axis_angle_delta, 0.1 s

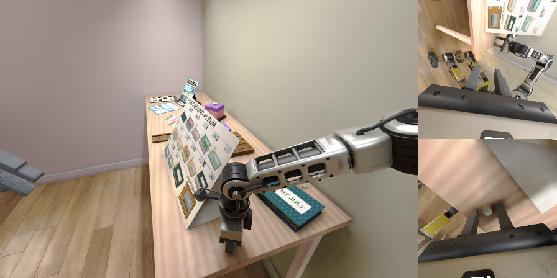R 393 -90 814, 0 0 -100, 96 -27 0, 38. L 380 277 1067, -4 -73 -68, -3 -68 74, 30. Base. Camera 130 -8 1276, 87 -8 -49, -9 -100 0

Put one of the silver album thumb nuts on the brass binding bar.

right gripper: 0.0
left position: 0.0 0.0 0.0
base: 0.0 0.0 0.0
